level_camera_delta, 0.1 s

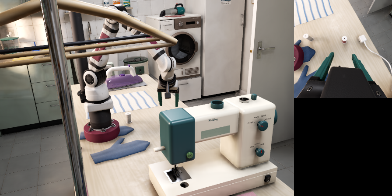R 71 474 1157, 4 87 50, 98 5 -17, 60. Camera 1527, -2 36 93, 100 6 0

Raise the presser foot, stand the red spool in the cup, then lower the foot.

R512525545500488496500
